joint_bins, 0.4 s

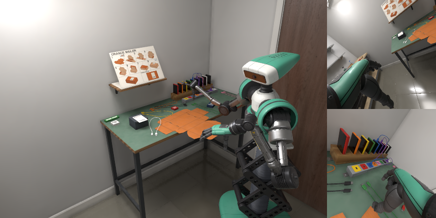R joints 33 29 27 84 -37 -99 63, 403 -682 971, 1 -26 -97, -36 -90 23, 47, tips 15 5 123, 15 90 124, 6 43 74, -10 40 66, -21 39 59. L joints 7 48 45 132 85 -96 -6, 370 341 1129, 24 -13 -96, -84 46 -27, 96, tips 15 12 123, 21 -106 124, 4 -106 125, -13 -107 122, -28 -104 102. Torso joints 272. Base. Camera 529 1316 1763, 8 -91 -42, -100 -7 -4

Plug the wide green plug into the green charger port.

135 117 158 127 122 131 186 124 128 128 128 128 128 128 128 128 128 128 128 128 128 128 128 128 128 128 128 128 128 128 255 128 128 128 128 128 128 128 128 128 128 128 128 128 128 128 128 128 128 128
